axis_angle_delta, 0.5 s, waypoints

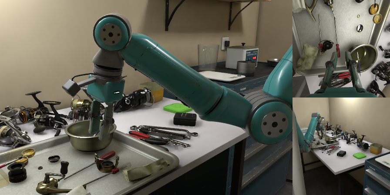R 718 445 86, 19 6 -98, 97 11 20, 23. Camera 199 799 327, 69 -68 -25, -70 -71 0

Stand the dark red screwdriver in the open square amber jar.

position: -0.9 5.6 -1.3; rotation: -0.57 0.82 0.08 5.5
